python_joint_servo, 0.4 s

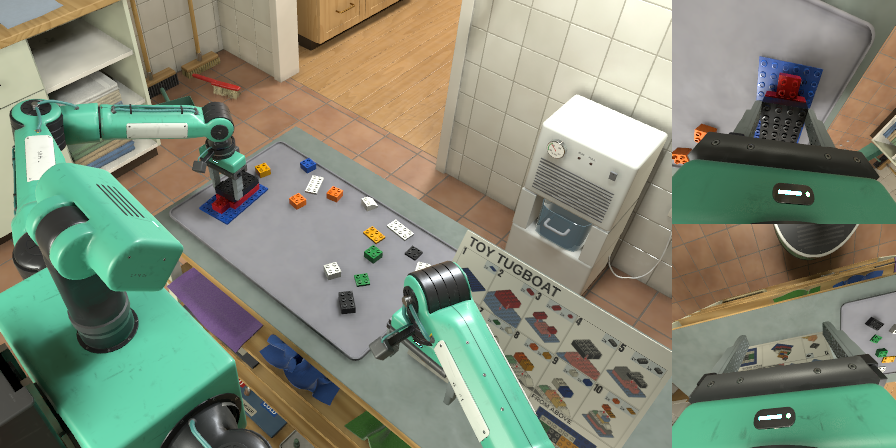R joints 100 65 -77 131 -72 103 -111, 405 -276 255, 0 0 -100, 0 100 0, 110. L joints 91 71 -101 99 89 -79 39, 554 467 56, 0 0 -100, -19 98 0, 63. Torso joints 597. Base. Camera -74 -566 1158, 49 50 -72, 72 -69 1
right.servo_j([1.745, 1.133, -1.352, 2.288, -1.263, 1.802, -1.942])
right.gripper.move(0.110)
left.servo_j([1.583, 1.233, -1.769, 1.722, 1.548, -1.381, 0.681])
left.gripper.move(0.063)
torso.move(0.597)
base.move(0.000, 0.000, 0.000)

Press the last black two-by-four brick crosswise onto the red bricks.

right.servo_j([1.745, 1.132, -1.353, 2.287, -1.263, 1.802, -1.942])
left.servo_j([1.573, 1.231, -1.772, 1.718, 1.543, -1.370, 0.680])
left.gripper.move(0.051)
